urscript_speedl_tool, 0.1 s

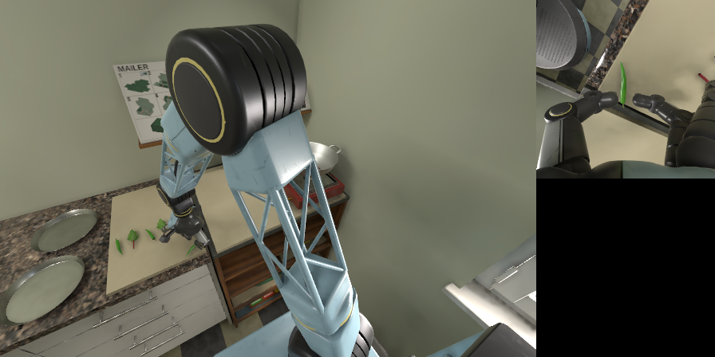R -288 677 457, -6 100 4, -86 -7 51, 21, tips 0 -24 158, 30 125 157, 0 21 160, -30 125 157. Camera 725, 0 63 78, 100 0 0

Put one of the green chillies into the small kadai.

speedl(in_tool([0.001, -0.008, 0.075, 0.02, 0.03, 0.05]), a=5)
rq_move(219)
set_thumb([0.000, 0.000, 0.000])
set_index([0.000, 0.000, 0.000])
set_middle([0.000, 0.000, 0.000])
set_ring([0.000, 0.000, 0.000])
